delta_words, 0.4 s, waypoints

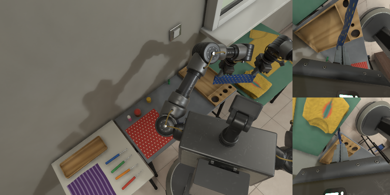R 530 1108 770, -25 97 1, -3 0 -100, 2. L 329 1109 776, -25 97 1, -3 0 -100, 2. Base. Camera 2083, -11 86 50, 99 12 0

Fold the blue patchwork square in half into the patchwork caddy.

R down 1 away 1 open 1 L down 1 away 1 tipaway 0 open 1 B500500500
